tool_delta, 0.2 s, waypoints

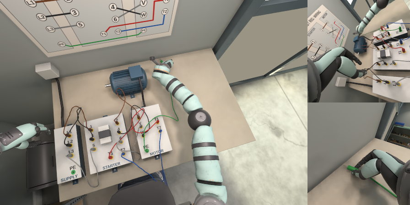R 105 763 520, -27 80 53, 89 0 46, 1, tips 13 29 104, 13 47 105, 5 37 53. L -312 486 50, 0 100 0, -59 0 -81, 10, tips 13 -23 104, 13 -55 106, 6 -37 62. Base. Camera 781, 6 94 33, 100 -6 0

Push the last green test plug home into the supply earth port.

R512500483501499499499t502518493i503482492m500500499 L500500500500500500499t500500500i500500500m500500500 B500500500
